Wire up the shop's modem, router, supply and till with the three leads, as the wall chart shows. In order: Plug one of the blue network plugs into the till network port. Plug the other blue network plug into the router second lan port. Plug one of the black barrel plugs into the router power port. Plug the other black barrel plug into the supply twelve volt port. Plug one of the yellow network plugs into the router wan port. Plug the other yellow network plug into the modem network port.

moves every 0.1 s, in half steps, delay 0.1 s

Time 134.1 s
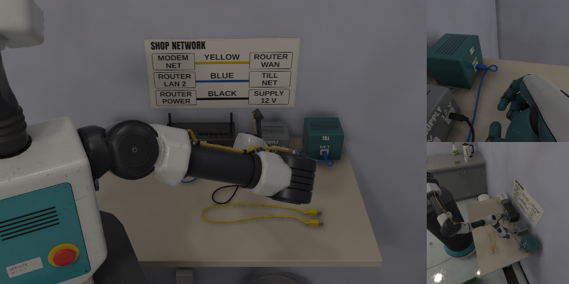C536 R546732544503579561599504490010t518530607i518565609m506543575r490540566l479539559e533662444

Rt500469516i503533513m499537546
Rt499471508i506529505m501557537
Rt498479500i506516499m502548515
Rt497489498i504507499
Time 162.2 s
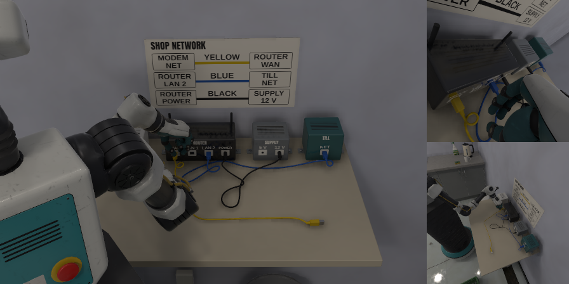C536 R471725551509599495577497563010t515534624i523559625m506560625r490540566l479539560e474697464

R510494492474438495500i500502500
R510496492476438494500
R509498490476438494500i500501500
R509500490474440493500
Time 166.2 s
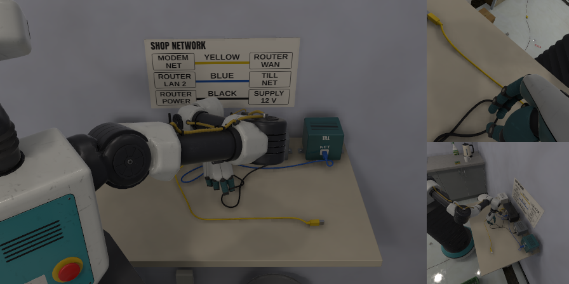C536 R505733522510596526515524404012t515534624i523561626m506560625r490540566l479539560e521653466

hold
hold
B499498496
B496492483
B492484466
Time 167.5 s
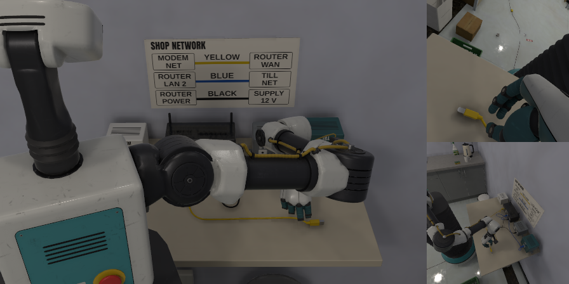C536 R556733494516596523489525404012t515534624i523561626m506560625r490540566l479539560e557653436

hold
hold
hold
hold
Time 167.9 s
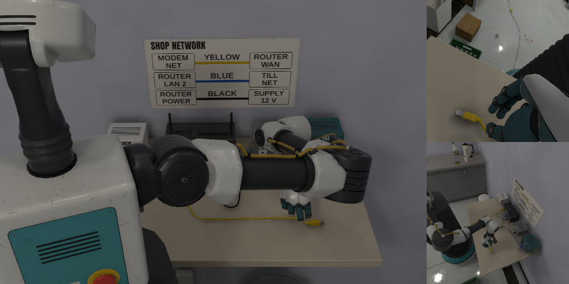C536 R555733495516596522489524404012t515534624i523561626m506560625r490540566l479539560e556653436

hold
hold
R501504497500496500500
R509512494500492500500
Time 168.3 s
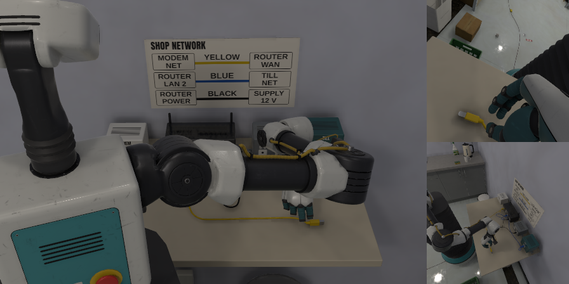C536 R556733495516596522489524404012t515534624i523561626m506560625r490540566l479539560e556654436

R517522493500486500500
R521524494499484498500
R517524493499486498500
R513516495499490498500
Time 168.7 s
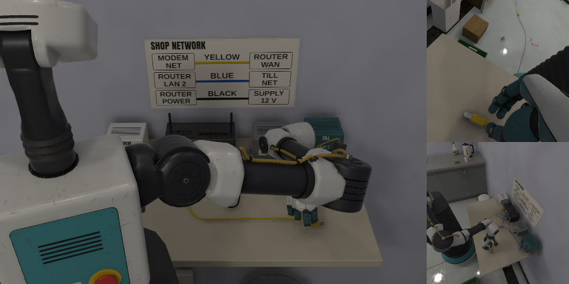C536 R559739494514596523498524403012t515534624i523561626m506560625r490540566l479539560e555660433

R506506498500494500500
hold
hold
hold
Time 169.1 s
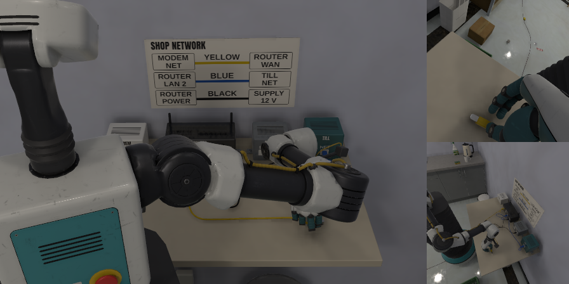C536 R561740494513596524502524403012t515534624i523561626m506560625r490540566l479539560e554661433

R499500498501500497500
R499510498501498497500
R499516498
R499512503
R498506507
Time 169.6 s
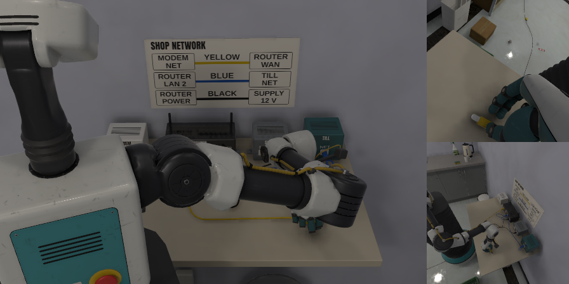C536 R561743494514596524503524403011t515534624i523561626m506560625r490540566l479539560e553665432

R498504507t500499500
R498502507t499497501
R498502507
R498504507t499497501
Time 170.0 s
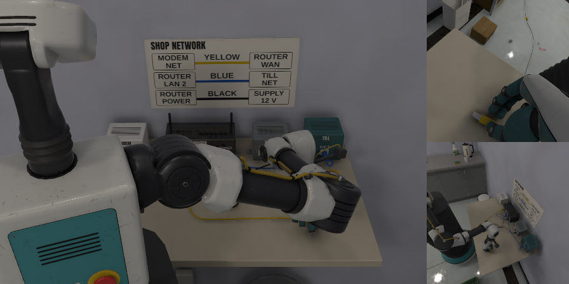C536 R561743495514596525503525403012t515534624i523561626m506560625r490540566l479539560e551668433

R498502507
R496502506
R496500506t500502500
R496502506t500502499
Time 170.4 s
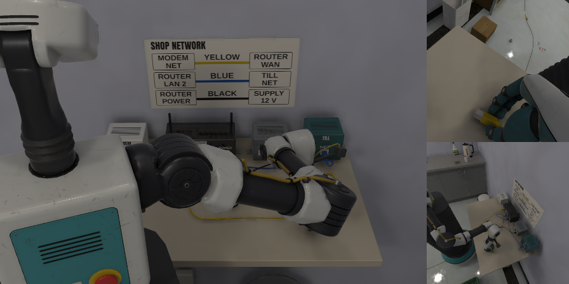C536 R561744497514596524503524403014t515531625i523561626m506560625r490540566l479539560e548672434

R498504505
R498506505t500502499
R498506505t500503500
hold
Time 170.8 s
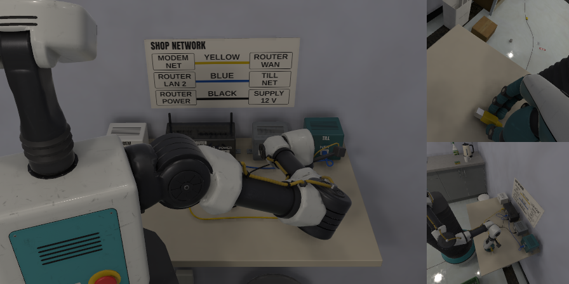C536 R561744498514596524503524403013t515532625i523561626m506560624r490540566l479539560e547674435

Ri500499500
Rt501503499
R497506503m500502502
Rt501503499
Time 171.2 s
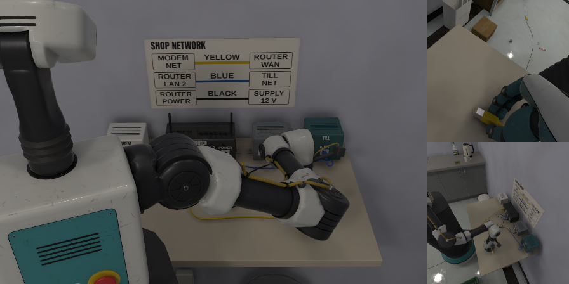C536 R561744498514596524503524403013t515532625i524560626m506559624r490540566l479539560e547674435

Rt500505498i500498499m500502501
Rt501513496i499494498m500497499r500500498l500500498
Rt502522492i498489496m500492497r500500497
R497506503t503525490i498487495m499490496r500500497l501500497
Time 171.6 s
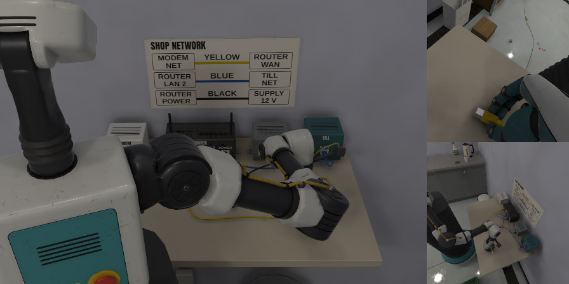C536 R561744498514596524503524403010t515534624i524560625m506559624r490540565l478539559e546674435

Rr500500497
Rr500500497l501501497
Rr500500497
Rr500500497l500500498
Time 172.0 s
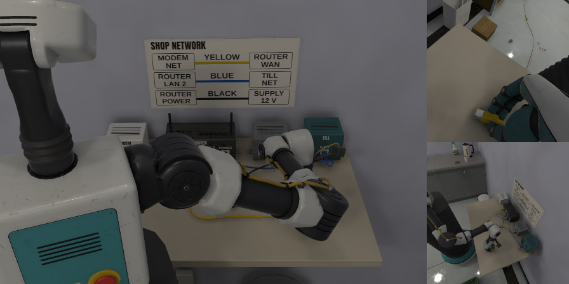C536 R561744498514596524503524403007t514535624i524558624m505557623r490540561l479540555e546674435

Rt504524490i498489496r500500497l500500498
hold
R496502501r500501498l500501498
R496496501
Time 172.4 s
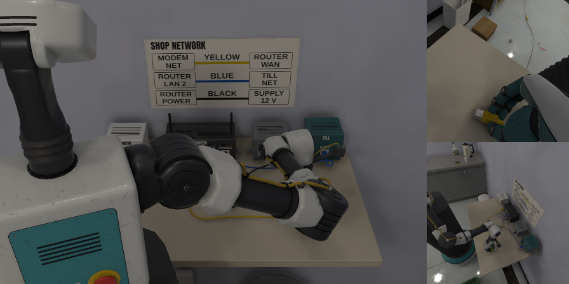C536 R561744498514596524503524403007t514536624i524558624m505557623r490540558l479540553e546674435

R496488501
R498480501t503522492r500501499l500501498
R497472499t502517494i498492497m501495498
R497464497
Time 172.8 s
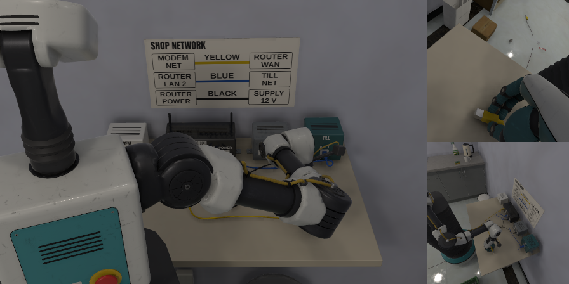C536 R561742499514596524503524403008t514536624i524559625m506558624r490541557l478542551e549671435

R497466497m500494498r499501499
hold
hold
hold
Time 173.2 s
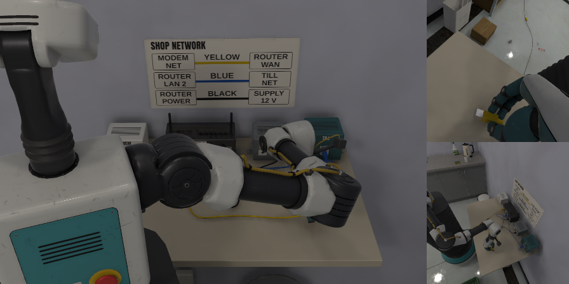C536 R561738498514596524503524403008t514536624i524559625m506558624r490542556l478542551e551666435

hold
hold
B502505503
B507514510
B513526518
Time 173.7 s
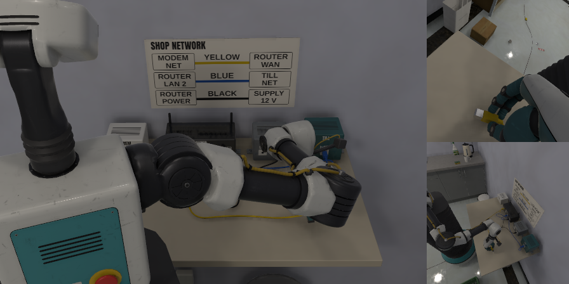C536 R560738499513596525503524403008t514536624i524559625m506558624r490542556l478542551e549666436

B519538525
B524548531
B527555537
B528559540
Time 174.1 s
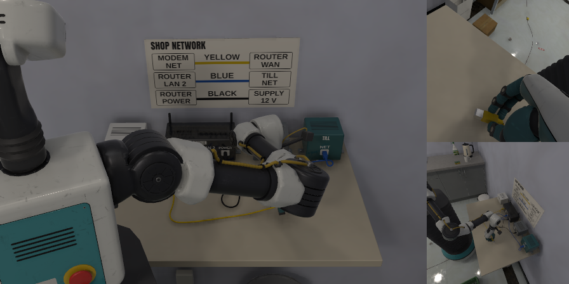C536 R533738510512596526511524404008t514536624i524559625m506558624r490542556l478542551e524666448

B529560541
B528558539
B525553536
B522546532
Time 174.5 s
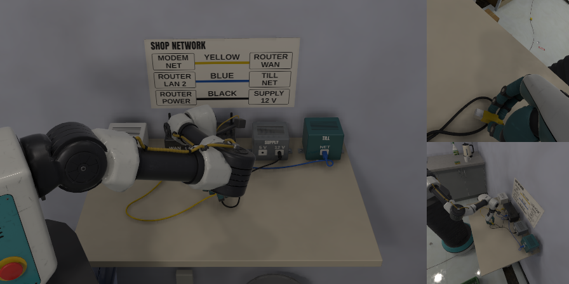C536 R492738523509596526521524405008t514536624i524559625m506558624r490542556l478542551e492666460

B518536525
B513525517
B506513509
R506498498
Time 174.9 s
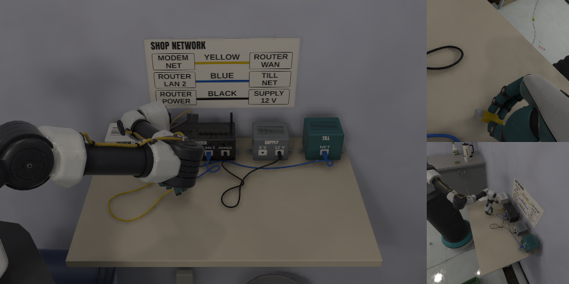C536 R468738528508596527528524407008t514536624i524559625m506558624r490542556l478542551e475666464

hold
hold
hold
hold
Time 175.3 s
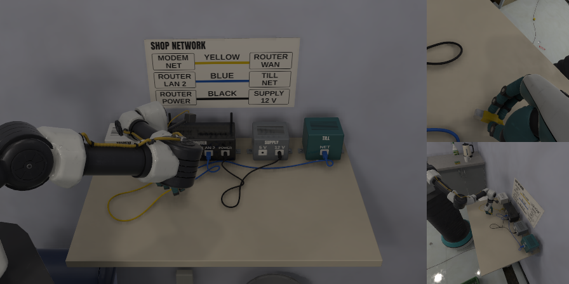C536 R469738528507596527528524407008t514536624i524559625m506558624r490542556l478542551e476666464

hold
hold
hold
R496496500502506499500
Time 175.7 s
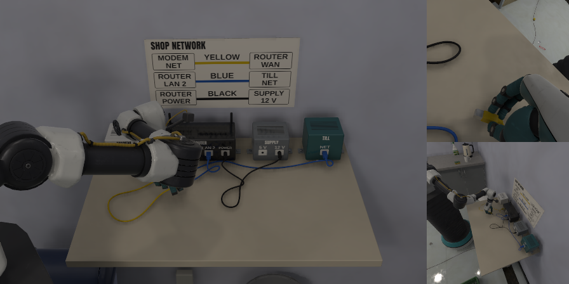C536 R468738528507596527528524407008t514536624i524559625m506558624r490542556l478542551e476666464

R492494501506514498500
R484494504508524499500
R481492505510534498500
R473492508514544497500
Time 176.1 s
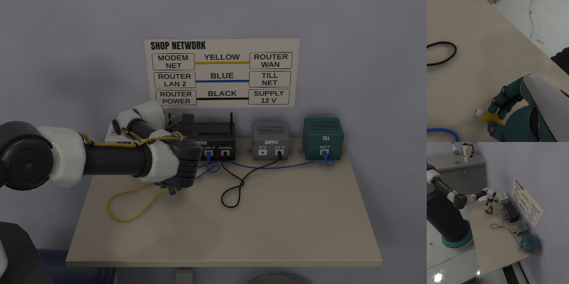C536 R467737529511595530517528405008t514536624i524559625m506558624r490542556l478542551e475666465

R469492510517550495500
R466492511519556495500
R464490512520562496500
R463490515520564496500
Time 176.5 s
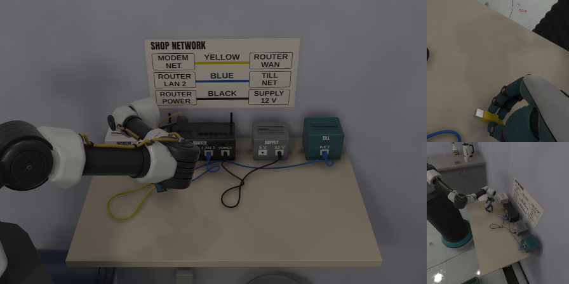C536 R461736531527590534483539409008t514536624i524559625m506558624r490542556l478542551e473668465

R463490515521564498500
R465492514521564498500
R466492513521566498500
R465492514521564498500
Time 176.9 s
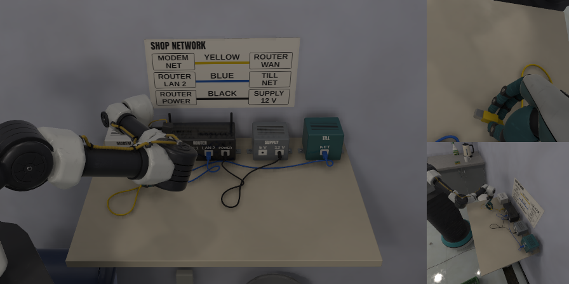C536 R455735534543585531447551432008t514536624i524559625m506558624r490542556l478542551e472670466

R465492514522564500500
R468492512522564502500
R470494512522564502500
R470494512520564503500
